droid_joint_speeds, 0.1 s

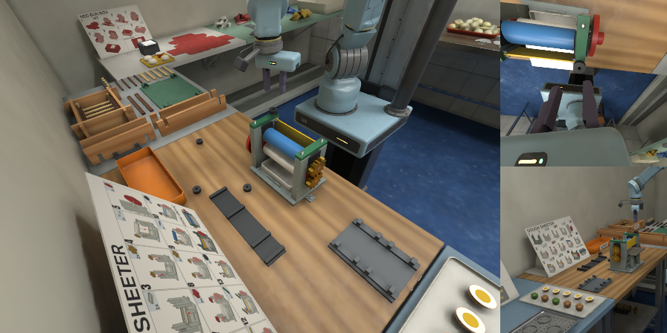R joints -59 16 -68 121 2 65 123, 427 13 266, -1 2 -100, 32 -95 -2, 34. Torso joints 540. Base. Camera 816 449 539, -41 -58 -70, -78 62 -6

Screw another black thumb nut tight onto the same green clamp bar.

[0.29, -0.11, 0.42, -0.31, -0.35, 0.30, -1.17, 0.53, 0.000, 0.000, 0.000, 0.00]
